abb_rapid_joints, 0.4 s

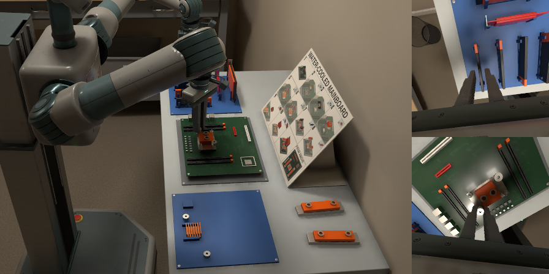R joints 122 6 -118 116 -68 57 132, 448 37 918, 0 0 -100, -59 -81 0, 16. L joints 114 82 -107 132 97 -93 56, 403 425 922, 0 0 -100, 11 -99 0, 23. Torso joints 618. Base. Camera 444 -1229 1863, 2 79 -61, 100 0 4
T_ROB_R: MoveAbsJ [122.4,6.0,-117.7,116.4,-67.7,57.1,132.0], vmax, fine, tool0;
T_ROB_R: g_MoveTo 15.7;
T_ROB_L: MoveAbsJ [113.8,81.7,-106.7,131.8,97.0,-92.9,55.9], vmax, fine, tool0;
T_ROB_L: g_MoveTo 22.9;
Set_torso [618.3];
Set_base [0.0,0.0,0.0];

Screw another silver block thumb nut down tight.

T_ROB_R: MoveAbsJ [122.4,6.0,-117.8,116.2,-67.5,57.2,132.3], vmax, fine, tool0;
T_ROB_R: g_MoveTo 30.7;
Set_base [0.0,0.1,0.0];
